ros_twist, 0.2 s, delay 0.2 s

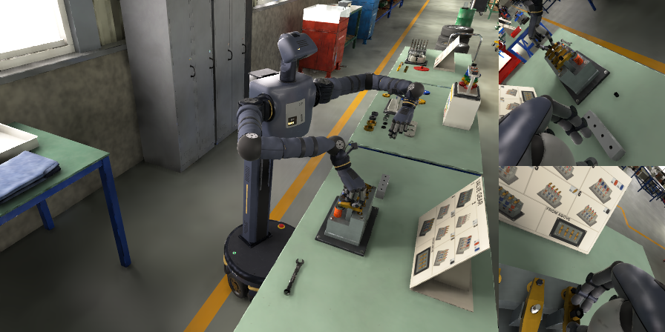R 575 -145 1027, 0 -1 -100, 100 3 0, 20, tips 15 29 125, 24 64 126, 6 64 125, -9 40 65, -21 39 59. L 420 370 1087, 0 0 -100, -21 98 0, 23, tips 15 -27 124, 24 -66 125, 6 -66 125, -9 -40 66, -21 -39 59. Base. Camera 1140 -1125 1823, -65 55 -53, 63 77 3

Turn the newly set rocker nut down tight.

right_twist: {linear: {x: -0.002, y: -0.002, z: -0.002}, angular: {x: -0.02, y: 0.04, z: 1.54}}
right_gripper: {position: 0.020}
right_thumb: {thumb_x: 0.000, thumb_y: 0.000, thumb_z: 0.000}
right_index: {index_x: 0.000, index_y: 0.000, index_z: 0.000}
right_middle: {middle_x: 0.000, middle_y: 0.000, middle_z: 0.000}
right_ring: {ring_x: 0.000, ring_y: 0.000, ring_z: 0.000}
right_little: {little_x: 0.000, little_y: 0.000, little_z: 0.000}
left_twist: {linear: {x: 0.000, y: 0.000, z: 0.000}, angular: {x: 0.00, y: 0.00, z: 0.00}}
left_gripper: {position: 0.023}
left_thumb: {thumb_x: 0.000, thumb_y: 0.000, thumb_z: 0.000}
left_index: {index_x: 0.000, index_y: 0.000, index_z: 0.000}
left_middle: {middle_x: 0.000, middle_y: 0.000, middle_z: 0.000}
left_ring: {ring_x: 0.000, ring_y: 0.000, ring_z: 0.000}
left_little: {little_x: 0.000, little_y: 0.000, little_z: 0.000}
cmd_vel: {linear: {x: 0.000, y: 0.000}, angular: {z: 0.00}}
